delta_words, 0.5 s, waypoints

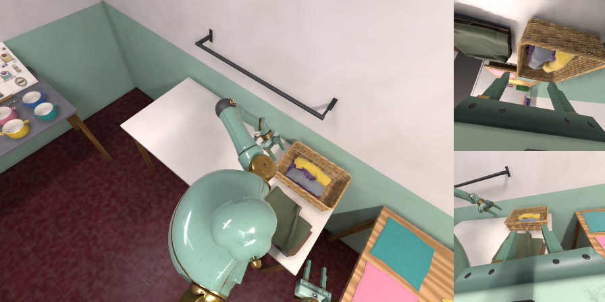R 400 944 53, 41 21 89, 91 -1 -42, 48. L 358 1074 634, 60 65 -47, 63 -2 78, 79. Base. Camera 1288, 5 86 51, 100 -6 0

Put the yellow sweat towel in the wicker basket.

R right 0 L left 42 up 13 near 3 tipnear 3 tipright 2 B500500500
